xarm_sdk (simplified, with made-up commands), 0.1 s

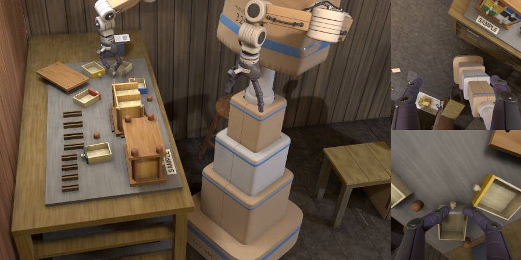R 332 -620 65, -10 -4 -99, 35 -94 0, 24, tips 0 -20 146, 0 20 146. L 360 195 322, 0 0 -100, 0 -100 0, 126, tips 0 75 146, 0 -74 147. Base. Camera 1421 1021 1205, -56 -56 -61, -73 69 4
right.set_servo_cartesian([332.3, -619.6, 64.5, -180.0, 5.8, 20.5])
right.set_gripper_position(161)
right.move_thumb(0.0, -20.2, 145.6)
right.move_index(0.0, 20.3, 146.5)
left.set_servo_cartesian([359.6, 195.3, 322.3, -180.0, 0.1, 0.0])
left.set_gripper_position(850)
left.move_thumb(0.0, 74.6, 146.0)
left.move_index(0.0, -74.1, 146.5)
base.move(0.0, 0.0, 0.0)

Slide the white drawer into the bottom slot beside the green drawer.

right.set_servo_cartesian([331.8, -617.7, 64.7, -180.0, 5.9, 20.6])
right.set_gripper_position(162)
right.move_thumb(0.0, -20.3, 145.5)
right.move_index(0.0, 20.7, 146.4)
left.set_servo_cartesian([359.6, 195.1, 322.3, -179.9, 0.1, 0.0])
base.move(-0.1, -0.1, 0.0)
